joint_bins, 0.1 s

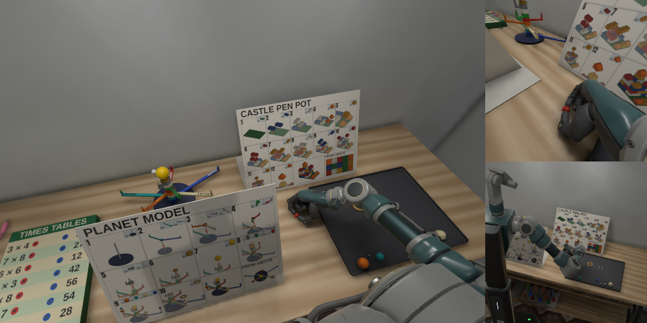R joints -20 48 6 88 96 -52 -32, 374 -337 -2, -13 48 -87, 97 24 -1, 4, tips 18 32 105, 18 58 107, 7 43 72, -10 40 64, -21 39 58. Torso joints 749. Base. Head -24 50. Camera 121 -37 706, 59 -26 -77, -41 -91 0

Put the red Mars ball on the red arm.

128 128 128 128 128 128 128 4 128 128 128 128 128 128 128 128 127 128 128 128 128 128 127 128 128 128 128 128 128
